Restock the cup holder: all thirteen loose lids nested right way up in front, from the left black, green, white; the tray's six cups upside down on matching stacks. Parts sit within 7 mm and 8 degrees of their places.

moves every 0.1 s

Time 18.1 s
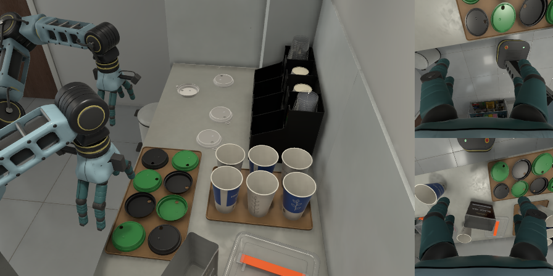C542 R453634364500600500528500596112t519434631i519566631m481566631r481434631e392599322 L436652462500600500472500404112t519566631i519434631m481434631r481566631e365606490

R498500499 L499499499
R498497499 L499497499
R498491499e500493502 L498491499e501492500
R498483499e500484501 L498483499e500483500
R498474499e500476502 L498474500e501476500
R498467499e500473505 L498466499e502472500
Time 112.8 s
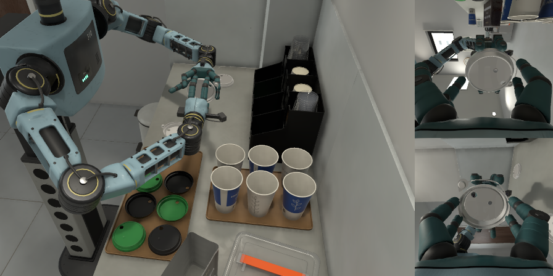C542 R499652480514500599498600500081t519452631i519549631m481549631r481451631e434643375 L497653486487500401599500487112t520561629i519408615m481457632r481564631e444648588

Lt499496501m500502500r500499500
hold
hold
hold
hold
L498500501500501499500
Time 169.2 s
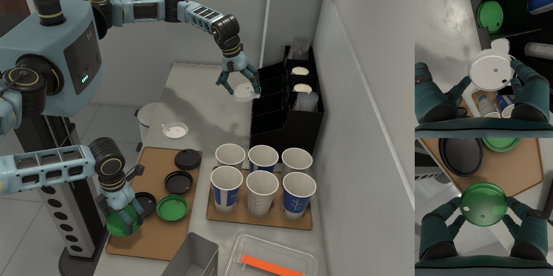C542 R449684386500600500579500438070t519456631i519543631m481543631r481457631e381609355 L534664506529596496589472465112t518552631i519408615m481469632r481559631e473619570

hold
L499499501
hold
hold
R499499501
hold
R499498502 L499500502
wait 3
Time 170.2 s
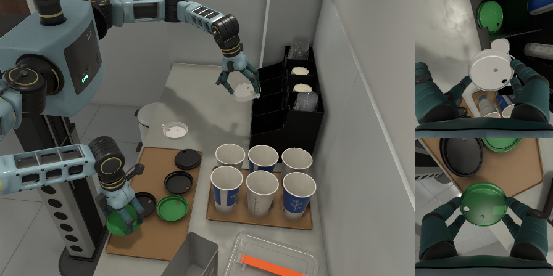C542 R449684387500600500579500438070t519456631i519543631m481543631r481457631e381609355 L534664506529596496589472465112t518552631i519408615m481469632r481559631e473619570

L514502500501501500500
L529505498501502500500
L543509495501503500500
L548514494501503499500
L541525495
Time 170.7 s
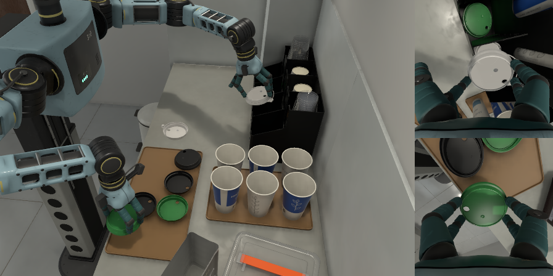C542 R449684387500600500579500438070t519456631i519543631m481543631r481457631e381609355 L547668504527596496589473462112t518552631i519408615m481469632r481559631e476619561

L530537497
L516545499500501499500
L508547501500501501500
L504543501501500507500
L504536501502500513500
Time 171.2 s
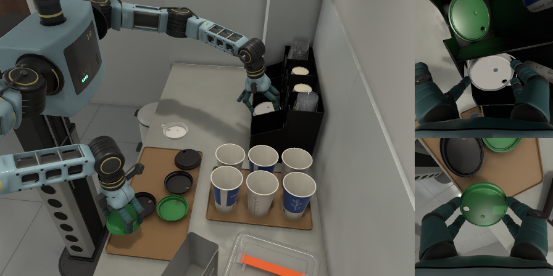C542 R448684387500600500579500438070t519456631i519543631m481543631r481457631e381609356 L553685504523597497589478461112t518552631i519408615m481469632r481559631e478625552

L503529500502500513500
L501523500501500510500
L499515500
L498508501
R499499502
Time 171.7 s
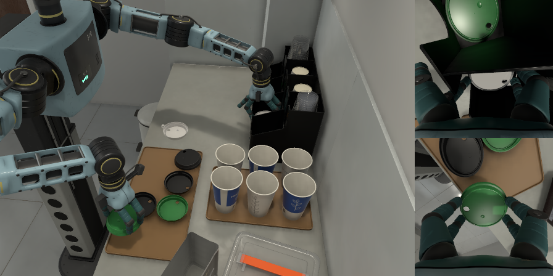C542 R449684386500600500579500438070t519456631i519543631m481543631r481457631e381609355 L554692503512599498591488461112t518552631i519408615m481469632r481559631e479626538

L498501502501500500500
hold
hold
hold
hold
